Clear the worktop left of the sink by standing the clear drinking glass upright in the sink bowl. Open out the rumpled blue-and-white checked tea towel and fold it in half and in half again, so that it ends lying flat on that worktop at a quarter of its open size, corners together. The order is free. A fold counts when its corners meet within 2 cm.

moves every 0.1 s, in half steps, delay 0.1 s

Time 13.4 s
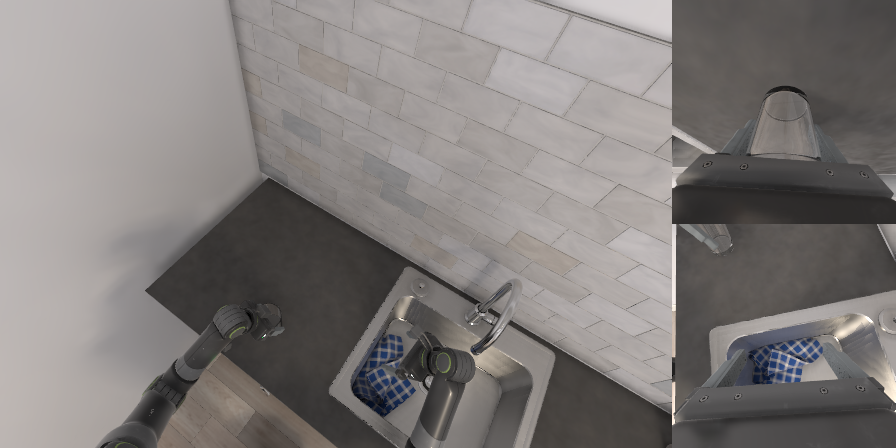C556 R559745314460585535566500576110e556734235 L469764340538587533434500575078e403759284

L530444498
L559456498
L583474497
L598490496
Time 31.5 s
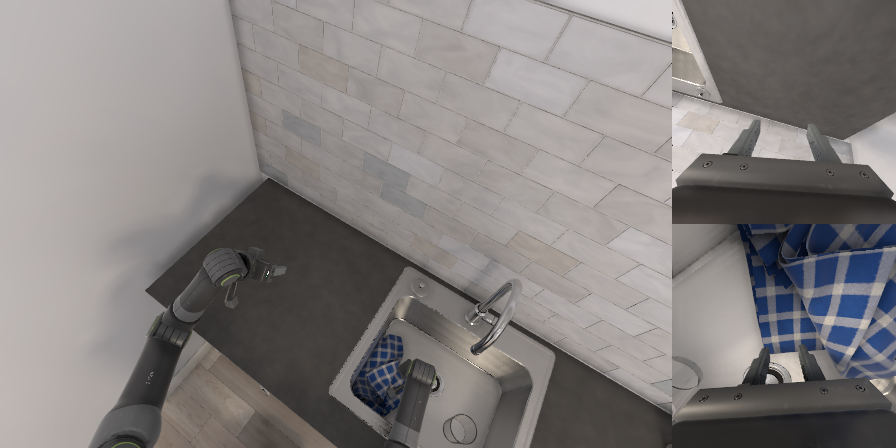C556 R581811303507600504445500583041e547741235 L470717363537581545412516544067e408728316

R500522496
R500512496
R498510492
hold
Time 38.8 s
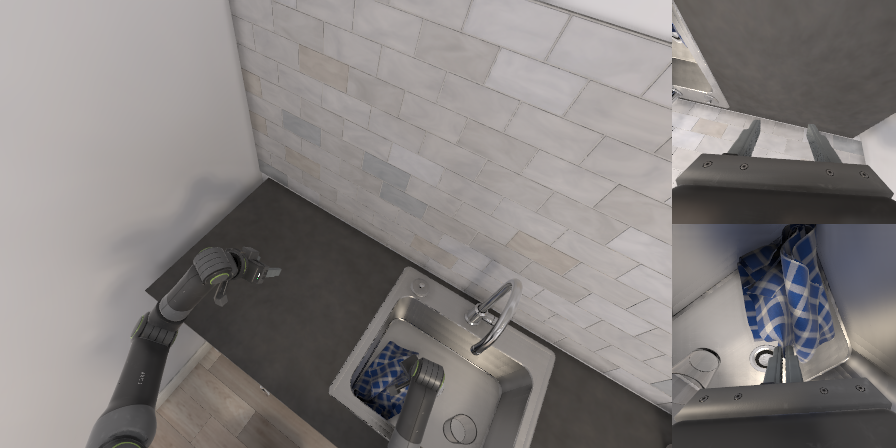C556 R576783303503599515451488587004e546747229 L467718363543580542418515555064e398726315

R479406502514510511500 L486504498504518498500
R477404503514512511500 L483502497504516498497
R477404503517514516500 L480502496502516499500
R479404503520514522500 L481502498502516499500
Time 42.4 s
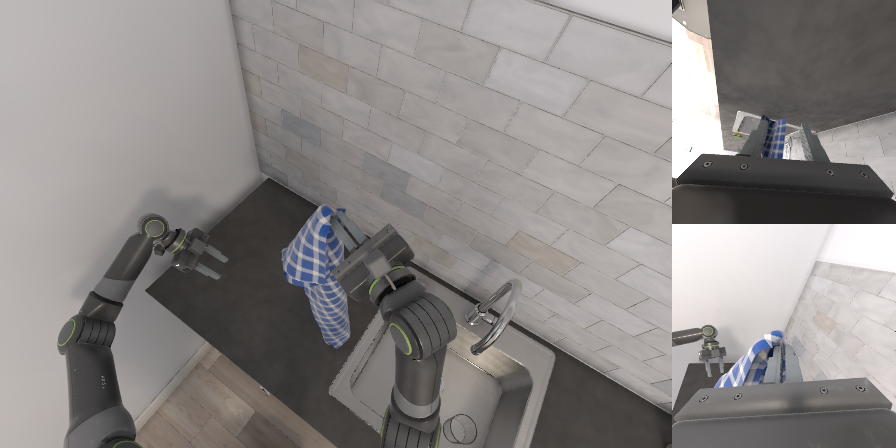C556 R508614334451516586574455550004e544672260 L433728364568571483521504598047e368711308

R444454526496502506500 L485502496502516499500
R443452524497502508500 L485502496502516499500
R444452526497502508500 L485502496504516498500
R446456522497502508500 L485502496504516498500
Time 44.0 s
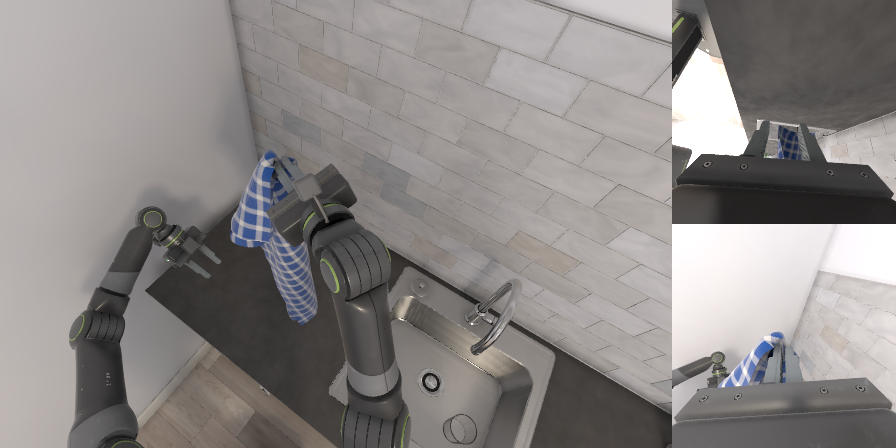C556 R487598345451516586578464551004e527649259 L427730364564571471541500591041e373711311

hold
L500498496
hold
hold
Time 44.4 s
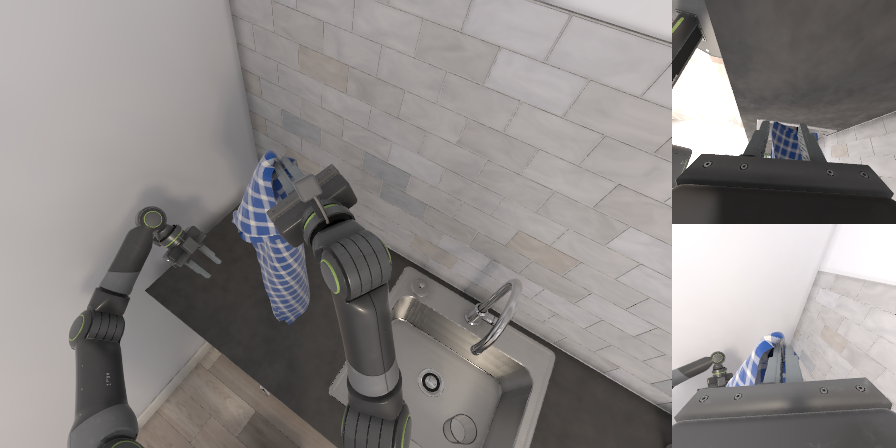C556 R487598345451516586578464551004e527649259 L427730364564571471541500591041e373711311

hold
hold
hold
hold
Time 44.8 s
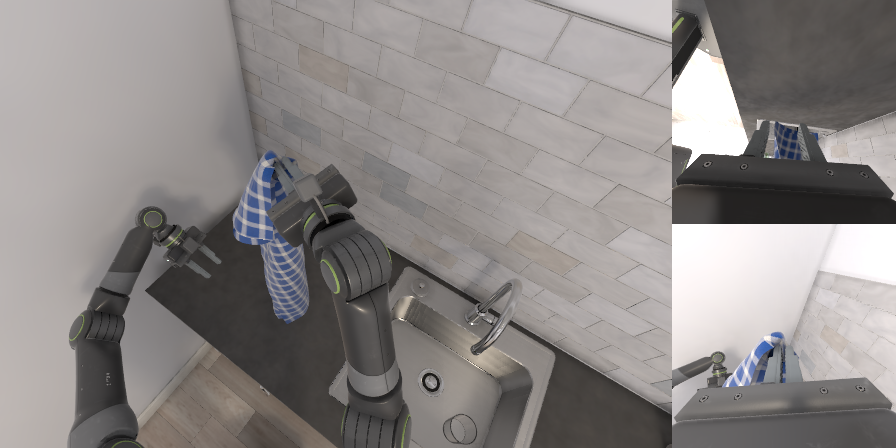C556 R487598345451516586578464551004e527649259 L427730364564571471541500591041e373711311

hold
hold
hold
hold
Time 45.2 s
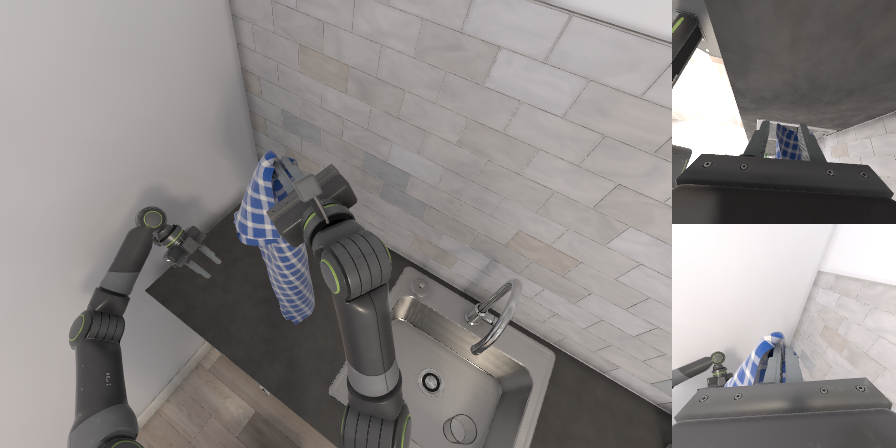C556 R487598345451516586578464551004e527649259 L427730364564571471541500591041e373711311

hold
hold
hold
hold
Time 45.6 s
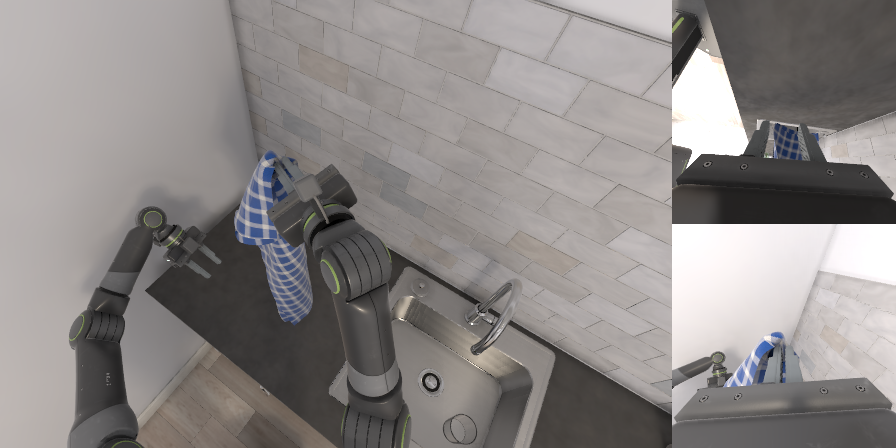C556 R487598345451516586578464551004e527649259 L427730364565571471541500591041e373711311

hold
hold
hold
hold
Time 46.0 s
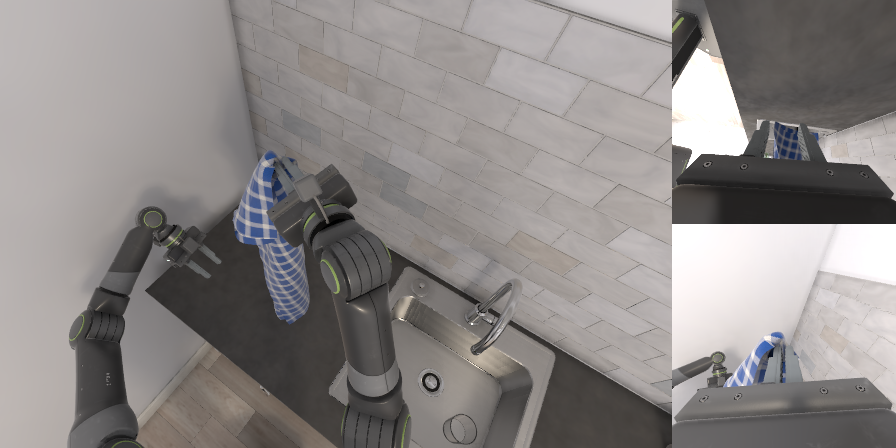C556 R487598345451516586578464551004e527649259 L427730364565571471541500591041e373711311

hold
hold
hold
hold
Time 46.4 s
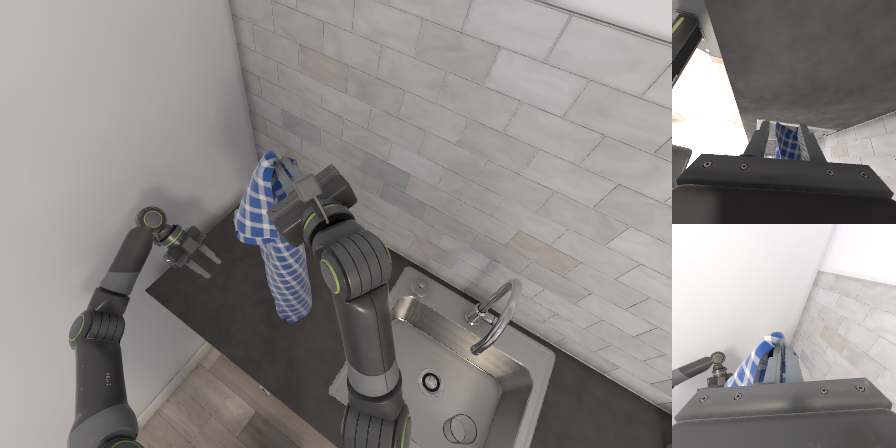C556 R487598345451516586578464551004e527649259 L427730364565571471541500591041e373711311

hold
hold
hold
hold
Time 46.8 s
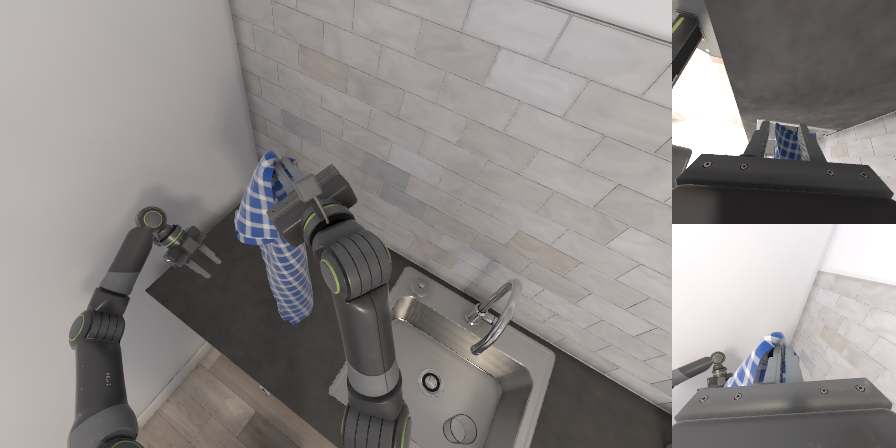C556 R487598345451516586578464551004e527649259 L427730364564571471541500591041e373711311

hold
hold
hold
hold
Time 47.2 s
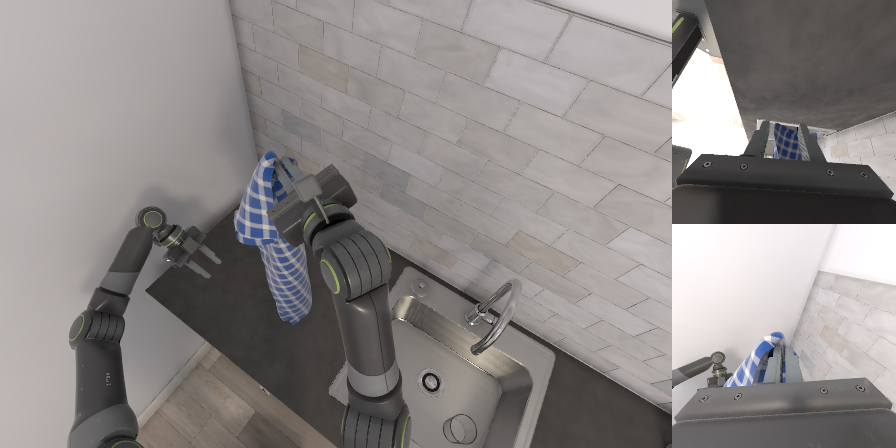C556 R487598345451516586578464551004e527649259 L427730364565571471541500591041e373711311

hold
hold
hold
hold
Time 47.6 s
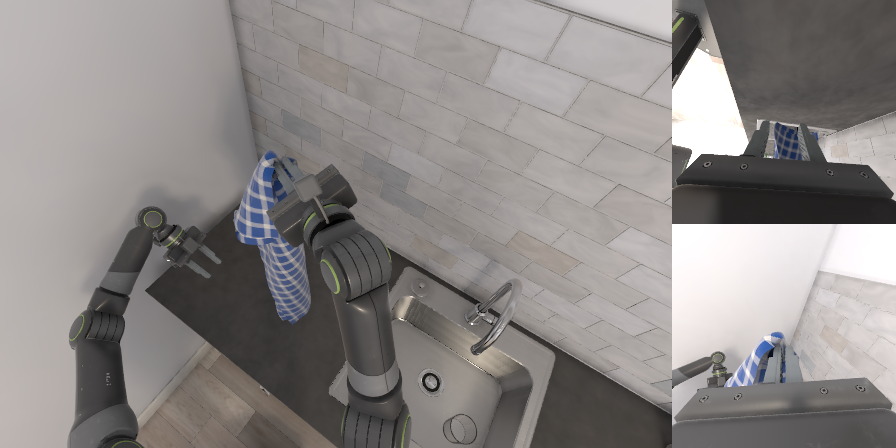C556 R487598345451516586578464551004e527649259 L427730364565571471541500591041e373711311

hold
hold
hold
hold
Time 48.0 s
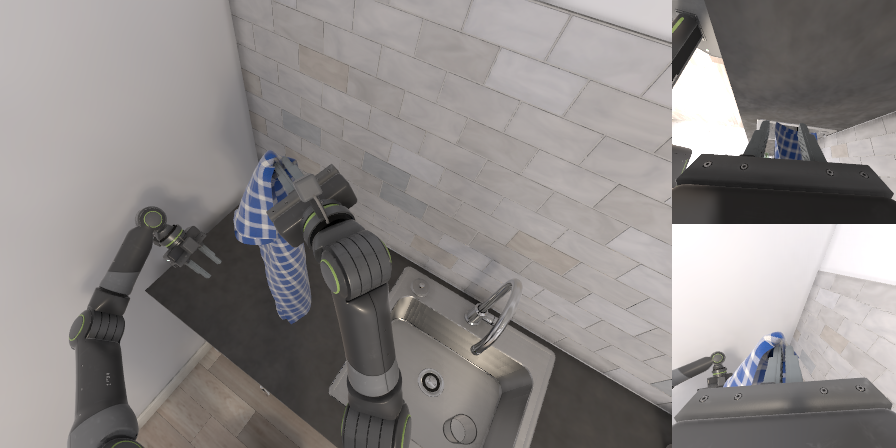C556 R487598345451516586578464551004e527649259 L427730364564571471541500591041e373711311

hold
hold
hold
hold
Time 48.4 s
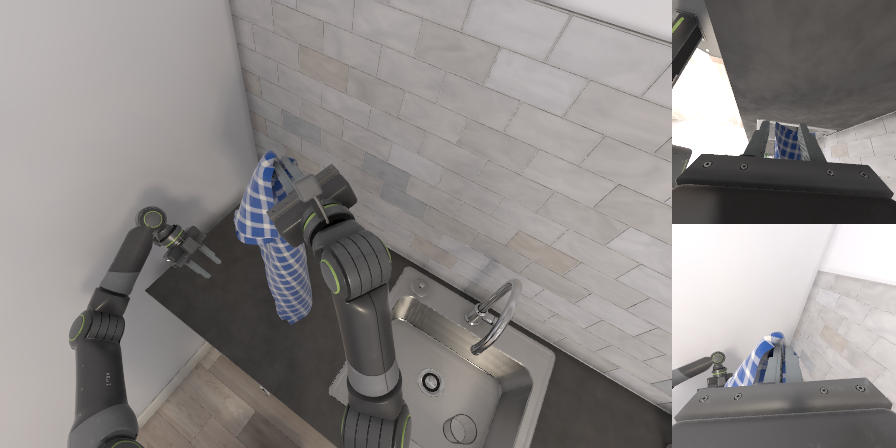C556 R487598345451516586578464551004e527649259 L427730364565571471541500591041e373711311

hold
R499500494523492462500
R499500494544484422500
R502498495551484410500
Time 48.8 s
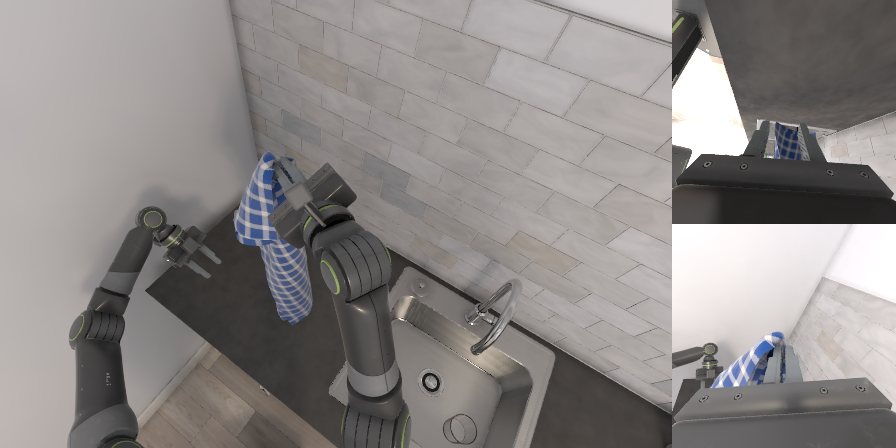C556 R487598345451516586566443548004e527650259 L427730364565571471541500591041e373711311

R501496493551484410500
R499498494551482410500
R499498494551482408500
R502498495552484407500
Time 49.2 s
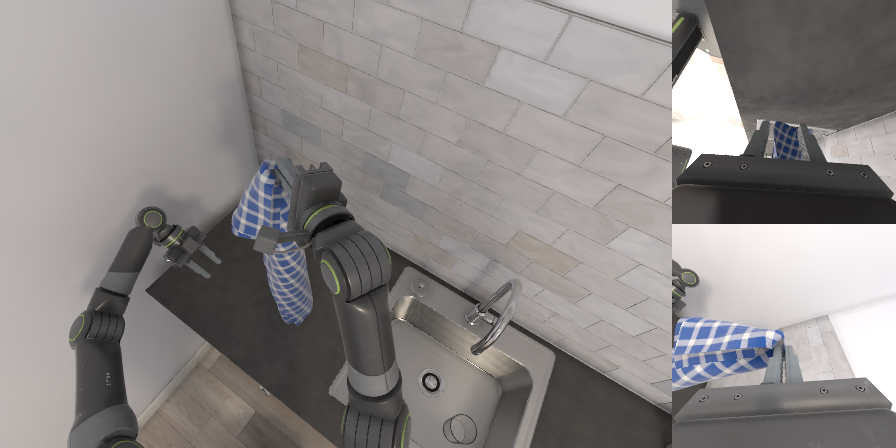C556 R486598345451516586505402521004e527650259 L427730364565571471541500591041e373711311

R502498495553484409500
R502500495551482410500
R501498493551482408500
R501498493551484408500
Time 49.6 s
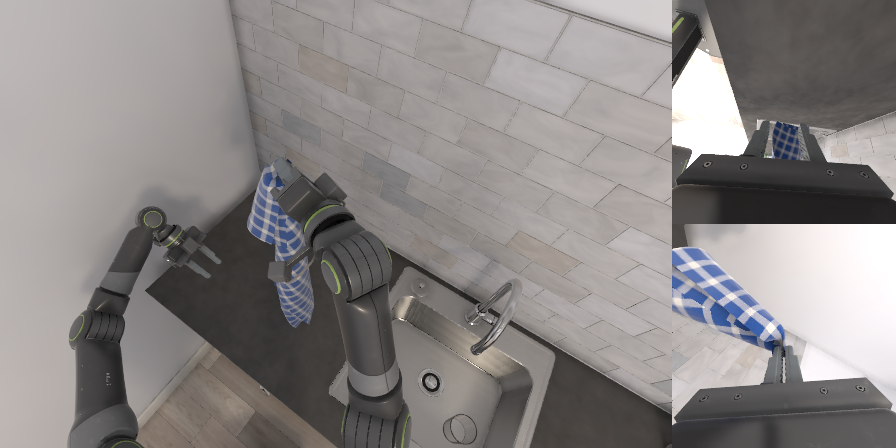C556 R487598345451516586440423480004e527650259 L427730364564571471541500591041e373711311

R499498494552484407500
R500500496552482407500
R500498496551482410500
R502498495551484410500
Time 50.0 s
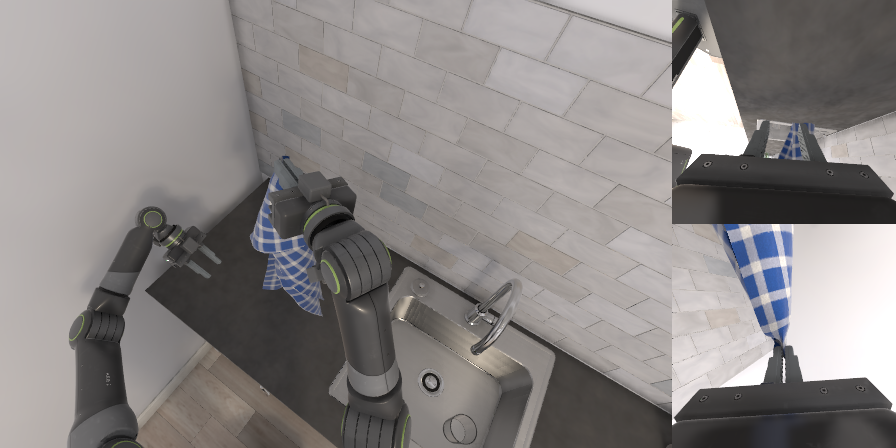C556 R487598345451516586413492451004e527650259 L427730364565571471541500591041e373711311

R501498493552484407500
R501500493552484407500
R502498495549484414500
R508500503534494434500
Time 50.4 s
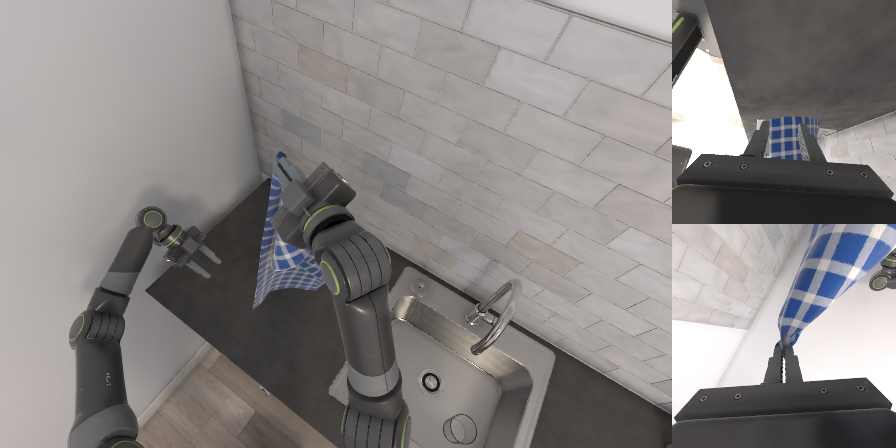C556 R487598345451516586441566454004e527650259 L427730364565571471541500591041e373711311

R514502511523506457500
R517504516517510467500
R517502516515510468500
R518500514515510468500
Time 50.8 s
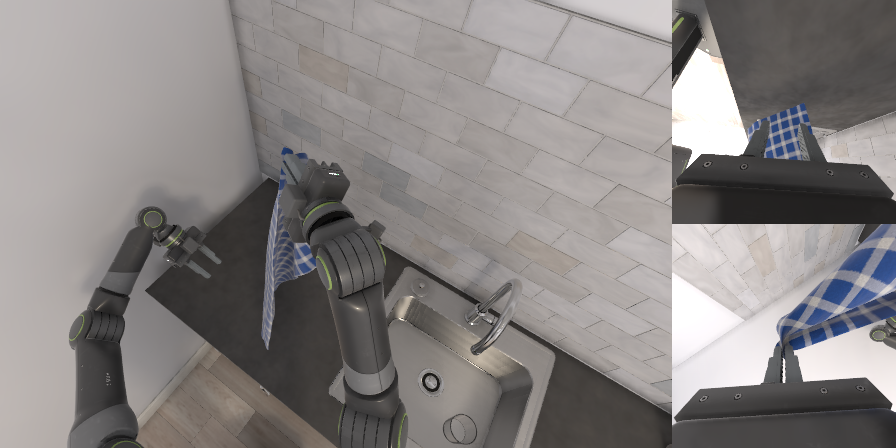C556 R490599349460516590467589469004e526650259 L427730364564571471541500591041e373711311

R518502514514510471500
R519502515514510471500
R519502515515510468500
R516502514515510468500
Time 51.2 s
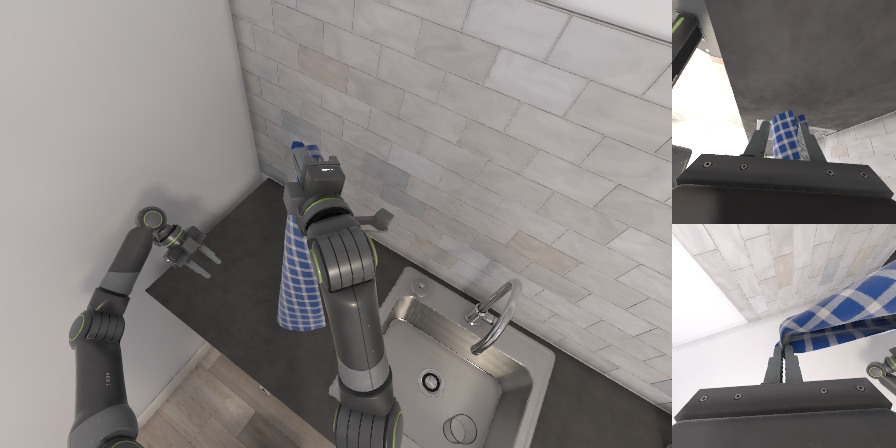C556 R493599354470514594488598482004e524650260 L427730364564571471541500591041e373711311

R516500514516510470500
R518500514516510470500
R518500514516510470500
R516500514515510468500
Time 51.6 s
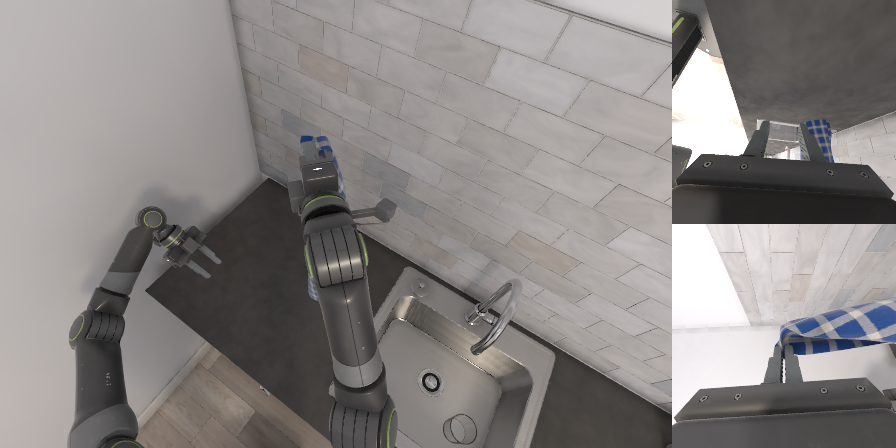C556 R497600358480509598511599494004e522652260 L427730364565571471541500591041e373711311

R515500513515510468500
R517500512516510470500
R517500512516510470500
R518500514516510470500
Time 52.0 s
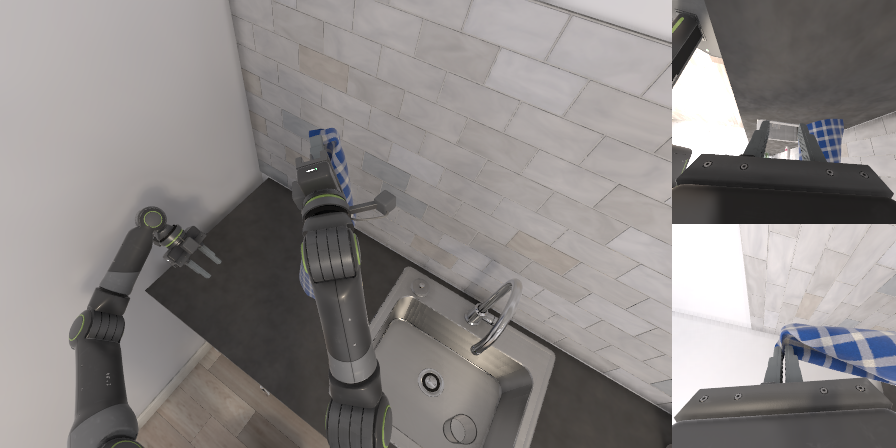C556 R501600363490499600538593504004e521656262 L427730364565571471541500591041e373711311

R515498513515510468500
R515498513515510468500
R515498513516510470500
R517500512516510470500
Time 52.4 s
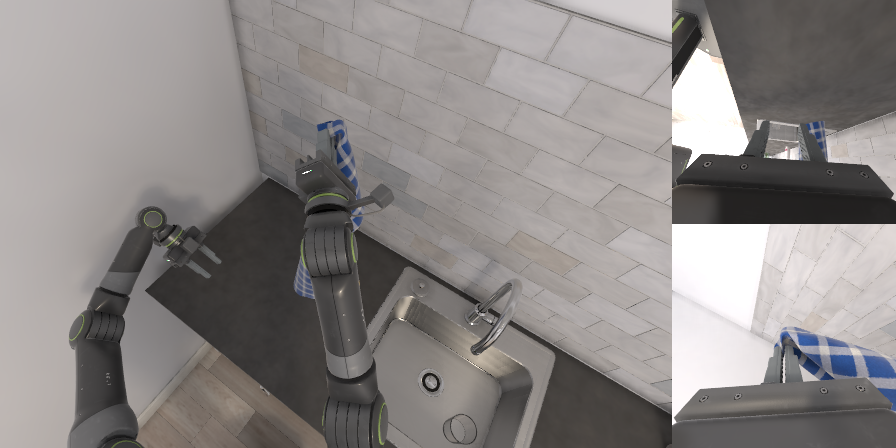C556 R504600367496490599557581510004e520658262 L427730364564571471541500591041e373711311

R514500511514508471500
R509500505509504482500
hold
hold
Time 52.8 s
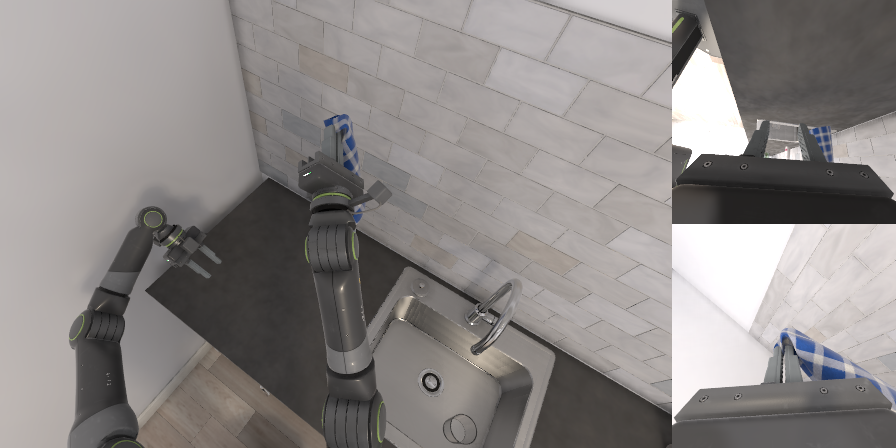C556 R506601370498483598570570514004e520660263 L427730364564571471541500591041e373711311

hold
hold
hold
hold
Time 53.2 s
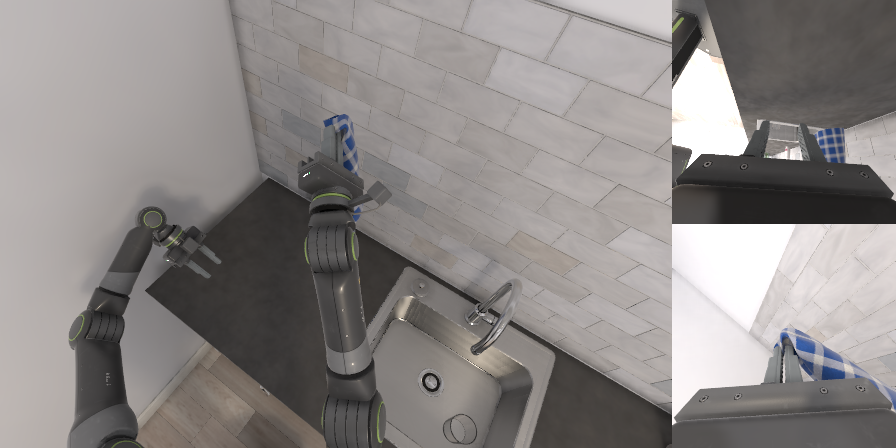C556 R506600370498483598570570514004e520660263 L427730364564571471541500591041e373711311

hold
hold
hold
hold
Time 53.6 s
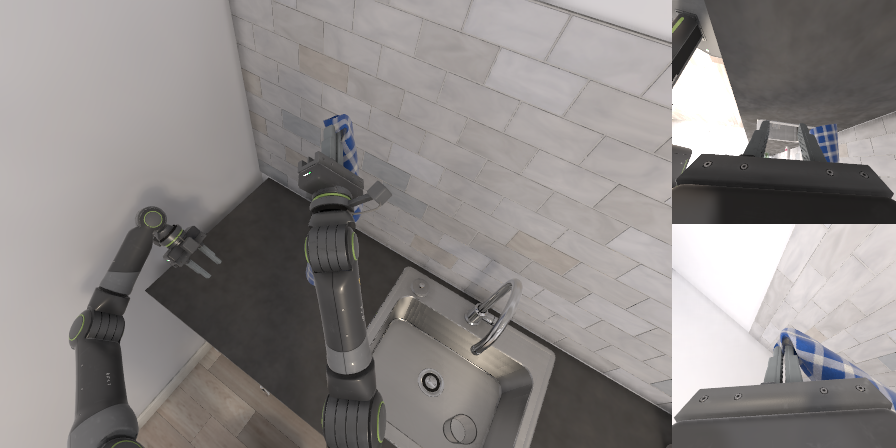C556 R506600370498483598570570514004e520660263 L427730364565571471541500591041e373711311

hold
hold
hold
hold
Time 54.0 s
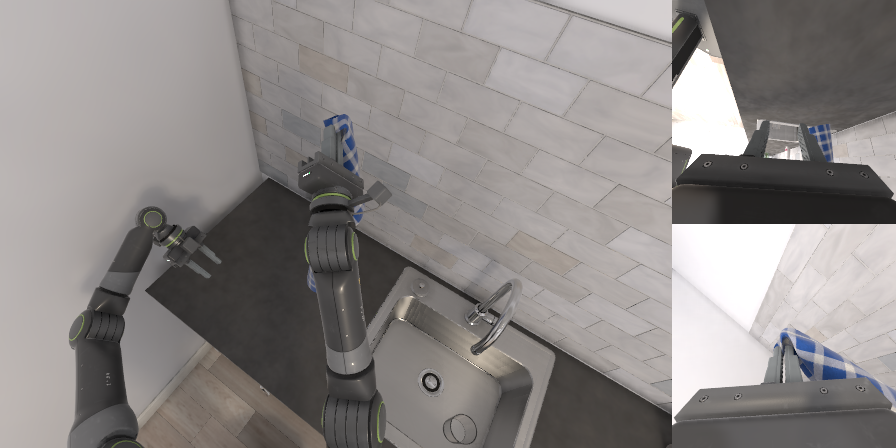C556 R506600370498483598570570514004e520660263 L427730364564571471541500591041e373711311

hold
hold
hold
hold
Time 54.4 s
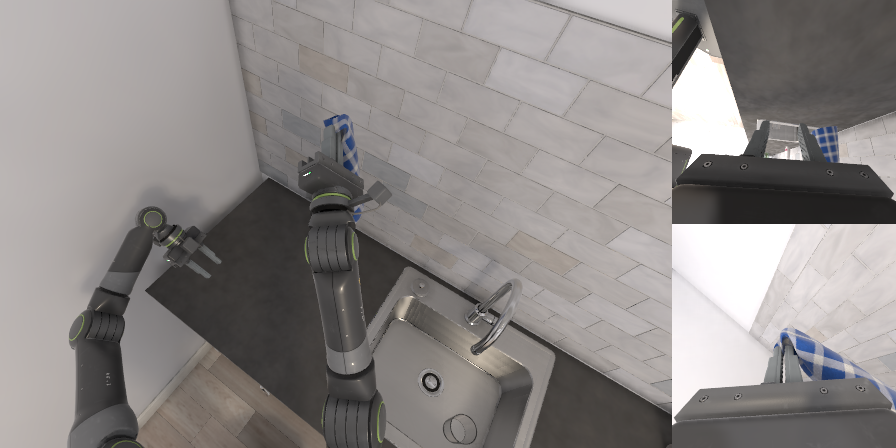C556 R506600370498483598570570514004e520660263 L427730364564571471541500591041e373711311

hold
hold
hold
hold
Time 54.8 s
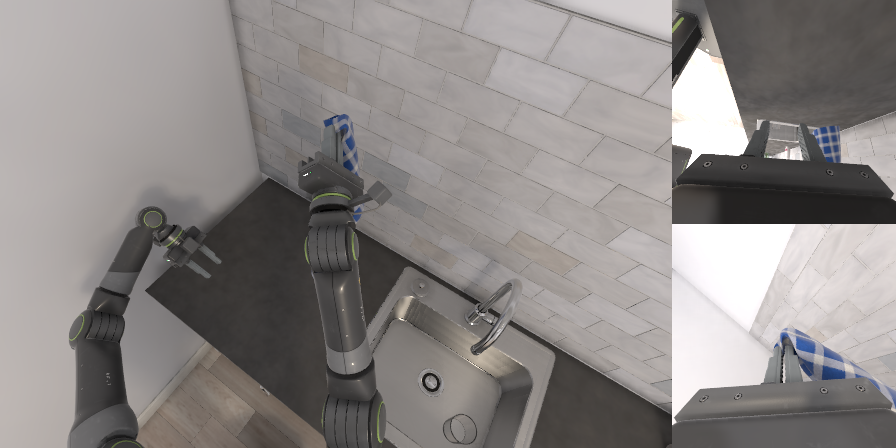C556 R506600370498483598570570514004e520660263 L427730364564571471541500591041e373711311

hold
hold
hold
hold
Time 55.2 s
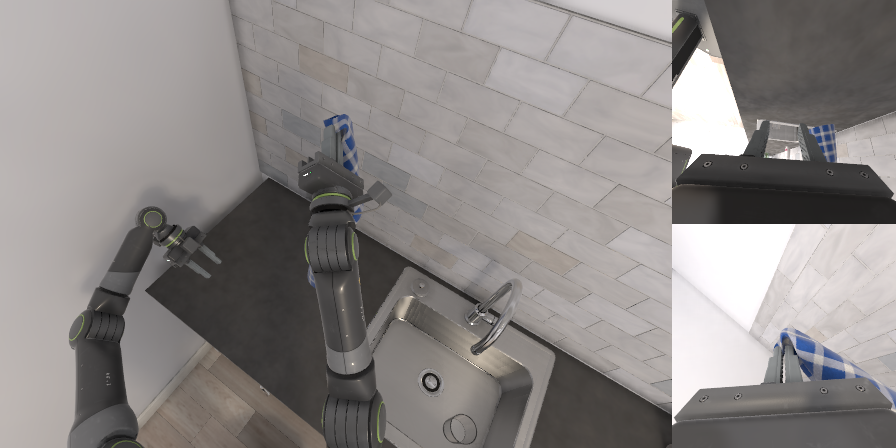C556 R506600370498483598570570514004e520660263 L427730364564571471541500591041e373711311

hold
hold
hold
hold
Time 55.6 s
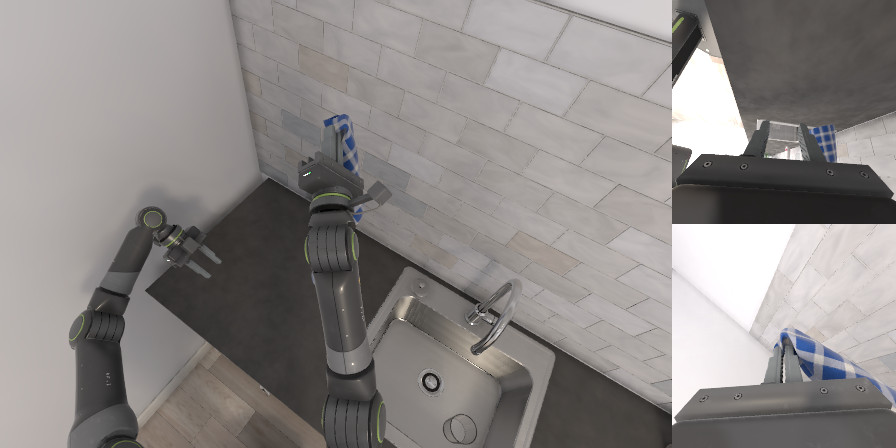C556 R506600370498483598570570514004e520660263 L427730364564571471541500591041e373711311

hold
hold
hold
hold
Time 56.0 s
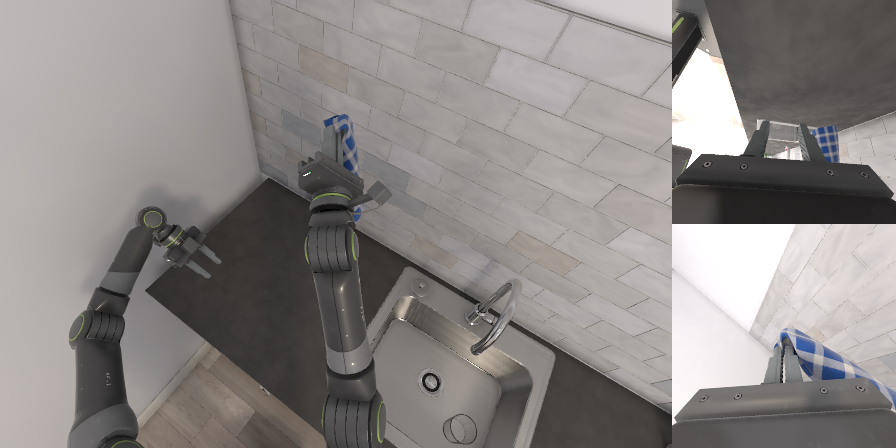C556 R506600370498483598570570514004e520660263 L427730364564571471541500591041e373711311

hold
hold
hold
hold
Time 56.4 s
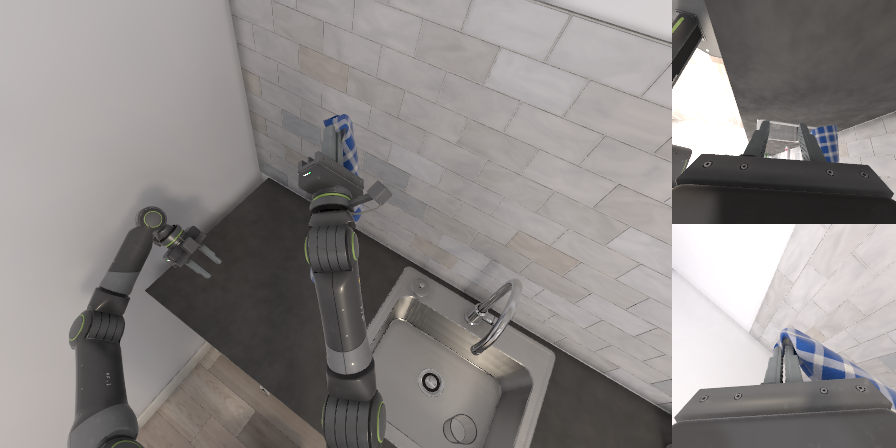C556 R506600370498483598570570514004e520660263 L427730364564571471541500591041e373711311

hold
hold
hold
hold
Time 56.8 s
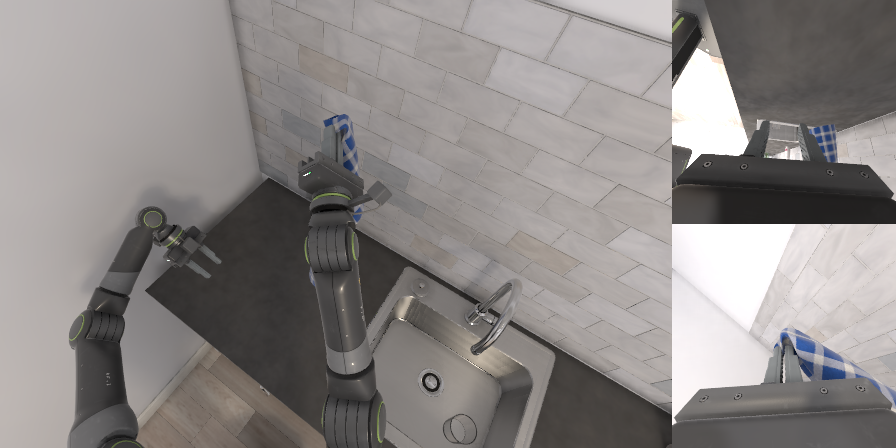C556 R506600370498483598570570514004e520660263 L427730364564571471541500591041e373711311

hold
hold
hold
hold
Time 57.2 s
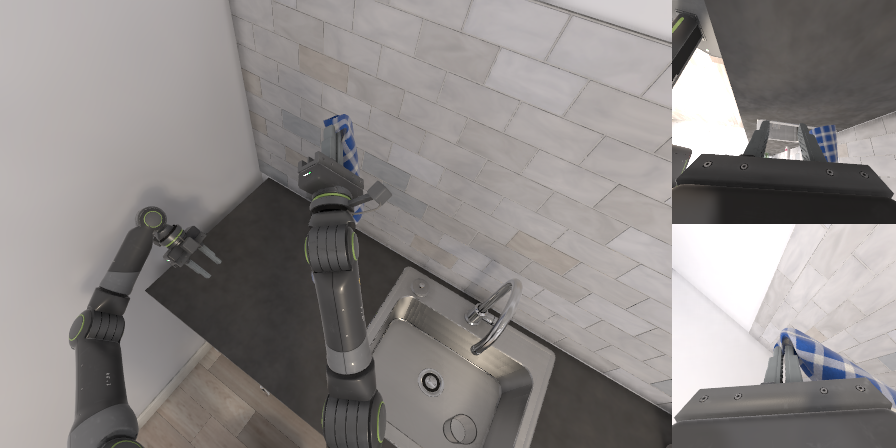C556 R506600370498483598570570514004e520660263 L427730364564571471541500591041e373711311

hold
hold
R491500473495492509500
R480502454490484521500
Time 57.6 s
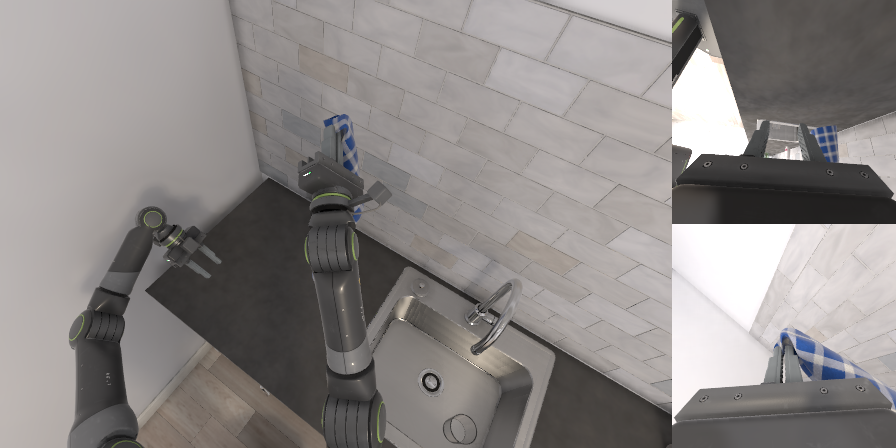C556 R506601369497483599569571514004e520660263 L427730364565571471541500591041e373711311

R479502448488480526500
R479502448488480526500
R477502449489480523500
R476502452489480523500
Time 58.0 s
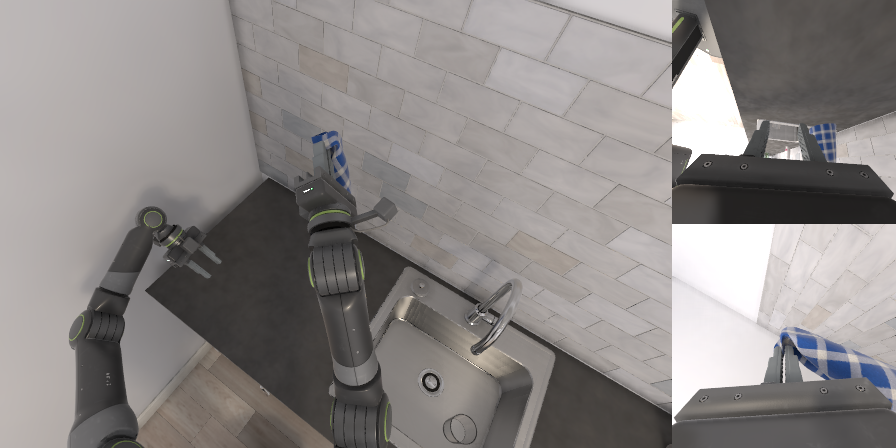C556 R500602357484491598550585516004e524666264 L427730364564571471541500591041e373711311

R476502452488480526500
R478504451488480526500
R480504450489478523500
R478502451489480523500
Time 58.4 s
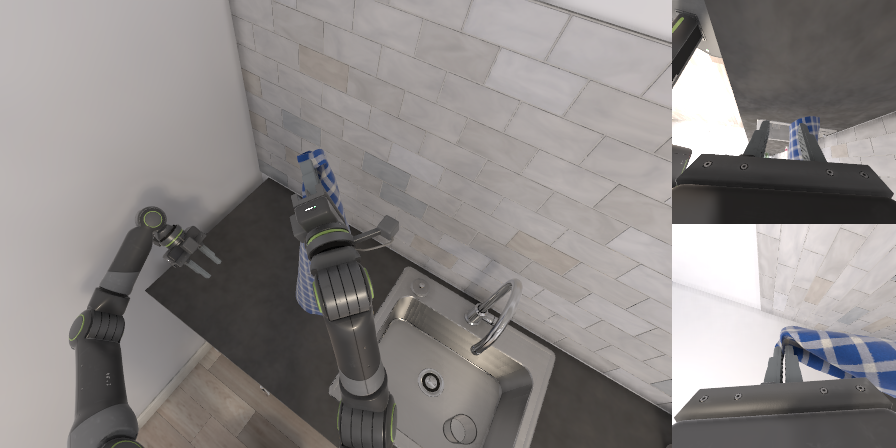C556 R496603349472495596533593515004e526669264 L427730364565571471541500591041e373711311

R478502451486482520500
R477502449483484515500
R477504449481486512500
R476504452481486512500
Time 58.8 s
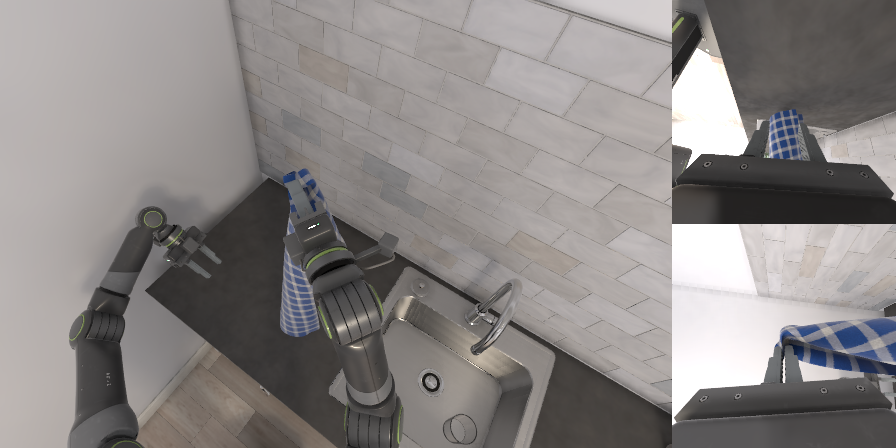C556 R491604338460502591518598506004e529670264 L427730364565571471541500591041e373711311

R478504451482486513500
R480504450479486512500
R480506450479486512500
R478504451481484512500
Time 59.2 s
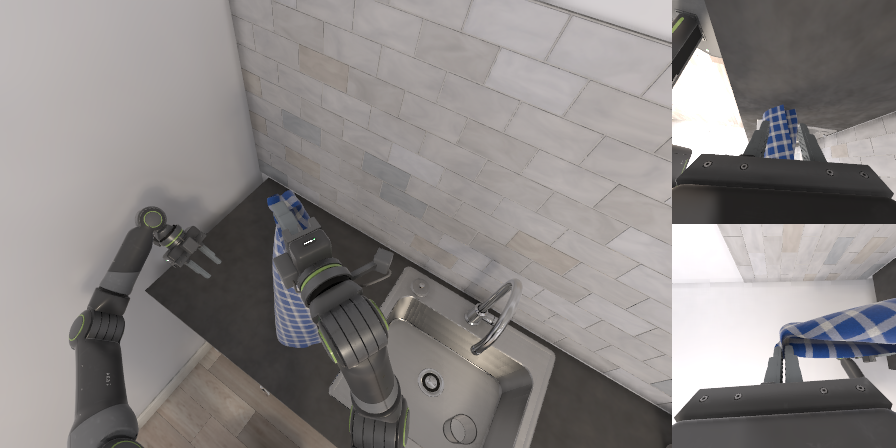C556 R486605328450511586509599492004e531667263 L427730364565571471541500591041e373711311

R476504452481484512500
R480504454481488512500
R488502470490492507500
R496500487
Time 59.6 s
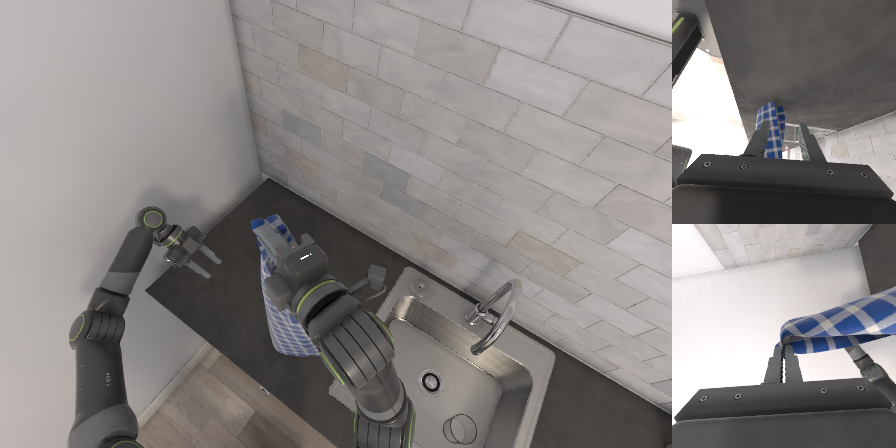C556 R481606319440518578501598479004e533666262 L427730364565571471541500591041e373711311

hold
R500498496500500500500
hold
hold
